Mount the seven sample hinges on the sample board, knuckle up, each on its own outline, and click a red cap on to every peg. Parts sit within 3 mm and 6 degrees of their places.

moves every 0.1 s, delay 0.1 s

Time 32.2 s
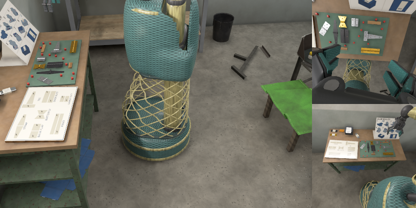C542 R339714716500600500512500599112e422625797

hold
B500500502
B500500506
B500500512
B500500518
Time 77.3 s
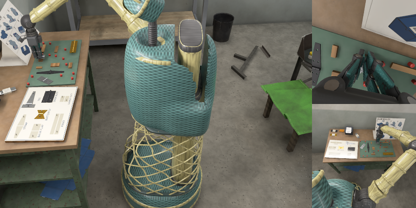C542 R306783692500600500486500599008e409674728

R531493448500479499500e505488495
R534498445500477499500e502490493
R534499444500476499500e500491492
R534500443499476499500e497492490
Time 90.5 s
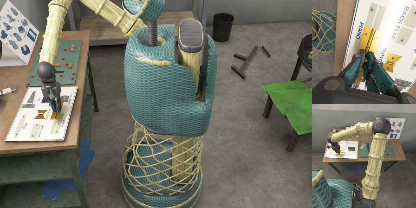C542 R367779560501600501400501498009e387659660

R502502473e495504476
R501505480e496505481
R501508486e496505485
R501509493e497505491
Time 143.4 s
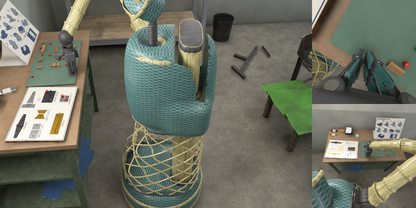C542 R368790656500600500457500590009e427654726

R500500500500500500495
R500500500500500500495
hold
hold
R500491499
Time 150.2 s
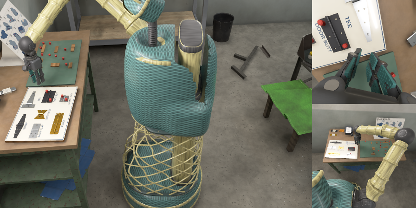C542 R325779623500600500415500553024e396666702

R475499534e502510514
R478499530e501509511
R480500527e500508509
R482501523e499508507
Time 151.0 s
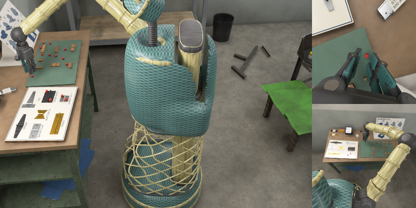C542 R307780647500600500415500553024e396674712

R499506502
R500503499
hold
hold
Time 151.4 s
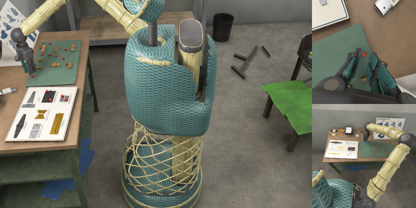C542 R306782649500600500415500553024e395676712

R500500500
R501501500500500500496
R501507500
R500513499
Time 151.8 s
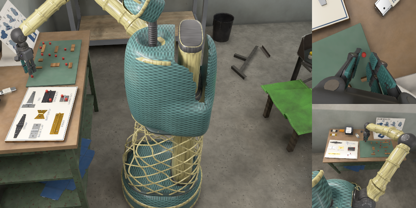C542 R306782649500600500415500553021e395676712

R499515499
R500513500500500500494
R501509500
R500505500e498505503
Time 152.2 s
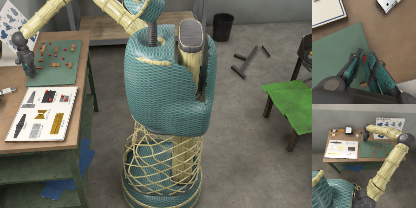C542 R306788649500600500415500553014e393678711

R500502500
hold
hold
R500499499500500500495
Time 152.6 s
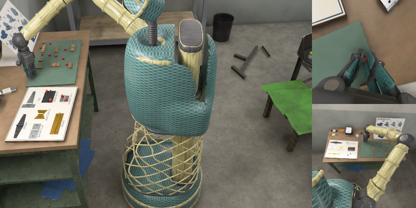C542 R306790649500600500415500553014e393679712

hold
hold
hold
R500500500500500500495
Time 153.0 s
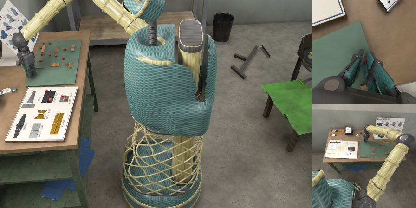C542 R306790649500600500415500553010e393679712

R500500500500500500495
R500500500500500500495
hold
hold
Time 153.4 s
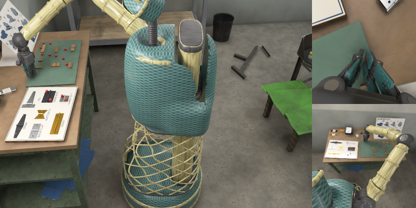C542 R306790649500600500415500553009e393679712

R501491499
R501482497
R503475486500504500500
R506476472500508500500
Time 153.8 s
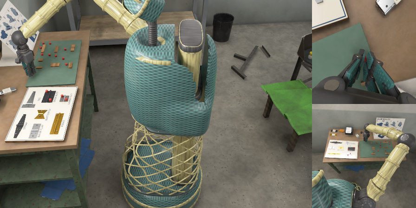C542 R306785648500600500416500554008e394677712

R509484456501512500500e495484474
R511492445501515500500
R512498441500515500500
R513499441499515500500e489487459
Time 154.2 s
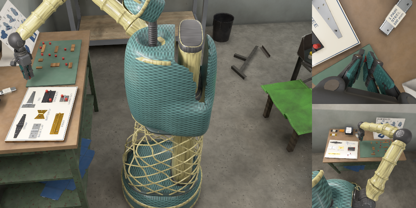C542 R310779628500600501428499569008e392669701

R513500444499515500500e490491462
R511500449500514500500e491492462
R510500453500512500500
R509500457499511500500
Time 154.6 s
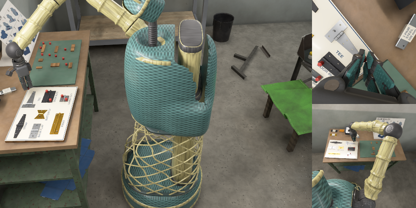C542 R316779604500600501444499583008e388664683

R508500462499510500500
R507501466499509500500e496497473
R507502470500507500500e496499477
R506502475500506500500
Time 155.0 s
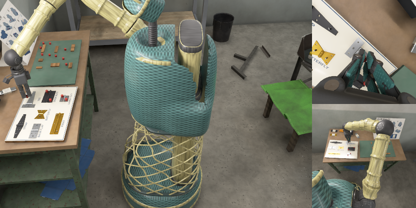C542 R319779588500600500457500590008e386661668

R504504481500504500500
R502506487500503500500
R501508493
R501507498
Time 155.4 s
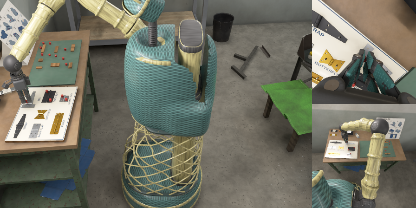C542 R321781580500600501462499593008e385661660

R501504500
hold
hold
R500503500
R499505500
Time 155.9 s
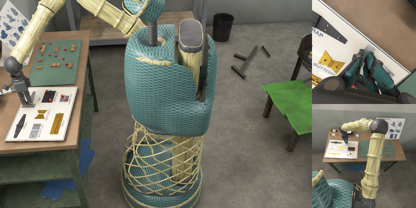C542 R321783580500600500462500593008e384662659

R499507499
R500506499
R501504500
hold
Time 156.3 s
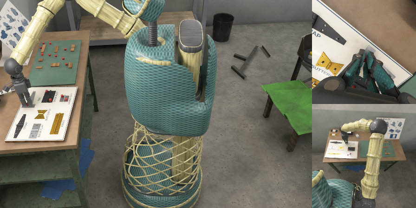C542 R320785580500600501462499593008e383663659

hold
hold
hold
hold
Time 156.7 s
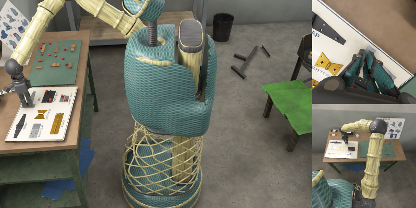C542 R321786580500600500462499593008e383663659

R500504500
R500509499
R500511499
R500513500e495508502
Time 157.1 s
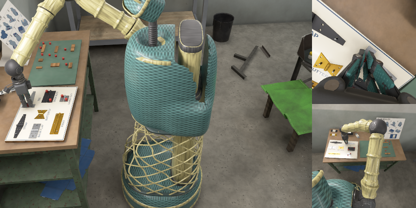C542 R321787580500600501462499593008e383664658

R500514500e495509503
Re496507500
R500509500
R500504500
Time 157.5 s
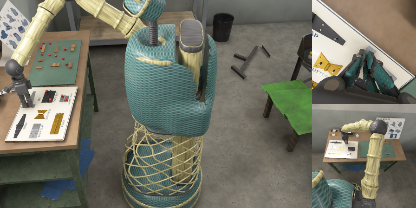C542 R321787580499600500462500593008e383665659

R500500500
R500498500
R500497499
hold
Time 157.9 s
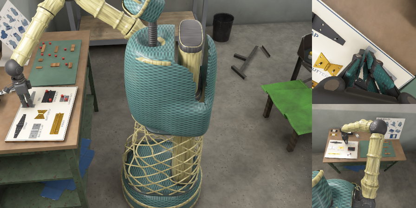C542 R321787580500600500462500593008e383664659

hold
R500497500499500500512
hold
R500497500500500500500
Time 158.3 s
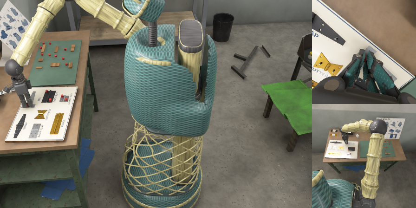C542 R320787580500600500462500593013e383664659

hold
hold
hold
hold
R501491501500500500504
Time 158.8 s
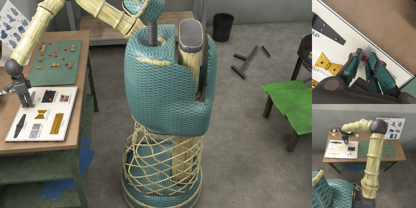C542 R320786580500600500462500593020e383664659

R502483506
R505483521
R507488538e513490533
R509493552e516491544
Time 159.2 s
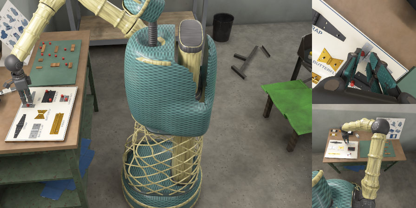C542 R322781584500600500462500593024e386660663

R512498559e518492548
R513500561e520494548
R512499562e522495548
R512500563e524497547
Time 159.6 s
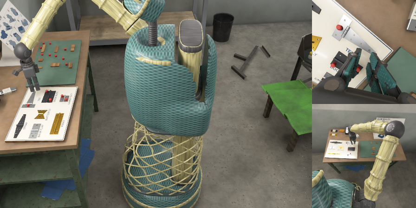C542 R326779608500600500462500593024e394657683

R513500562e526499546
R512500562e527501546
R512499562e528502545
R512499562e530503543
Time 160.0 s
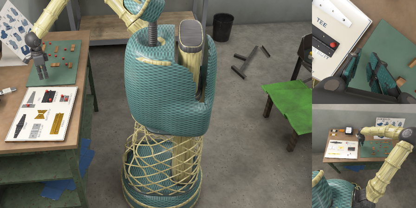C542 R332779636500600499462501593024e405656705

R512499560e531505541
R511499557e530507538
R511500554e529507534
R509500550e527507530
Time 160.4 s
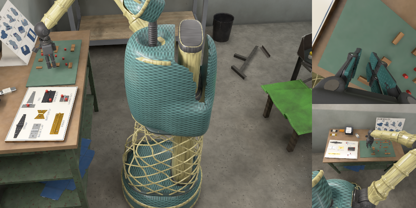C542 R337779662500600499462501593024e419659724

R508499545e525508527
R507499540e523508523
R507500536e520507519
R506500531e517506516
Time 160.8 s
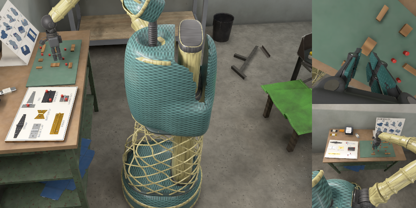C542 R341779682500600499462501593024e430663737

R505501527e514506513
R503502520e510505510
R503504515
R502506508
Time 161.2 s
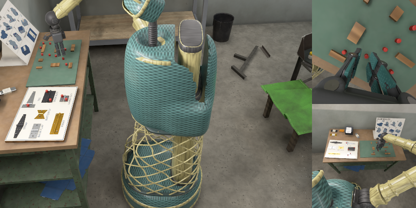C542 R343780694500600499462501593024e437666743

R501507502
hold
R500501499
hold
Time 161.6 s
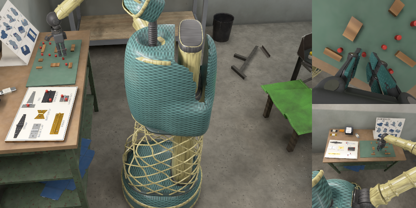C542 R344782697500600500462500593024e437667744

hold
R500507499500500500496
R499514499
R499516500
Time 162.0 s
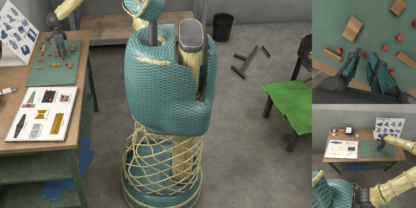C542 R344785696500600500462500593021e437667744

R500513500500500500494e495506501
R501508499e497505502
R501504499e499502501
R500501499
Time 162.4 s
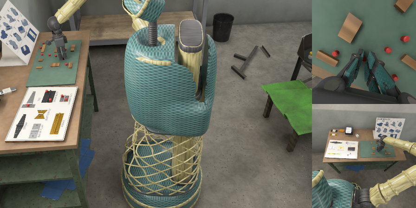C542 R343790696500600500462500593014e434669744

hold
R500500500500500501495
R500500500
hold
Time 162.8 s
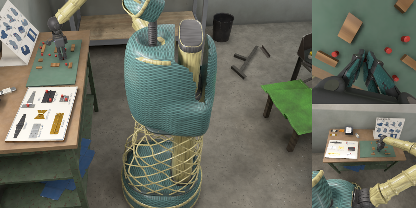C542 R343790696500600500462500593010e434669744

R500500499500500500495
R500500499500500500495
R500500500500500500495
hold
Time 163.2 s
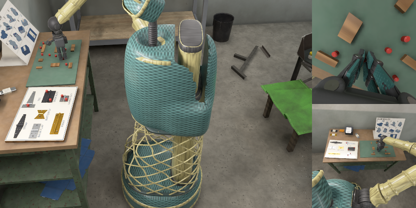C542 R343790696500600500462500593009e434669744

hold
hold
R500491499
R500482497
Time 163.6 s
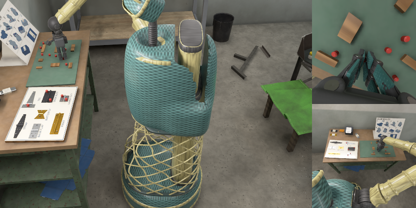C542 R343790696500600500462500593008e434669744

R500475486e503489494
R500475472e497486488
R499482456e486483478
R500491444e477483471
